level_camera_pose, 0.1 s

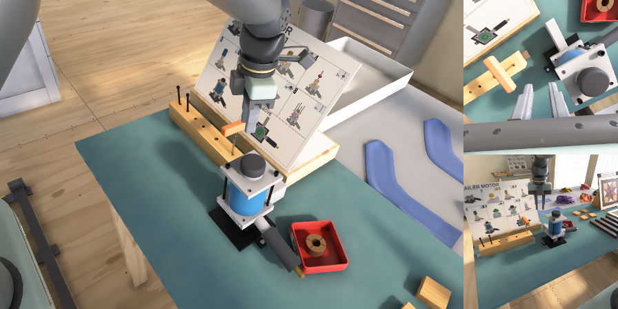R 74 426 520, 0 100 -1, 20 -1 -98, 22. Camera 1474, 7 71 70, 100 -9 0
R519607380500600499520499402022

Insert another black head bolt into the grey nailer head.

R512609391500600499553499415022
